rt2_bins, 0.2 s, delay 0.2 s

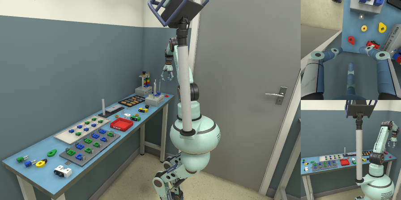R 295 -464 177, -1 0 -100, 93 -37 -1, 49, tips 0 -33 147, 28 16 147, -28 16 147. Base. Camera -302 1072 597, 42 -83 -36, -89 -46 3

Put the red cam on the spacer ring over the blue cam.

0 128 128 96 128 128 105 167 128 128 128 128 128 128 128 128 128 128 128 128
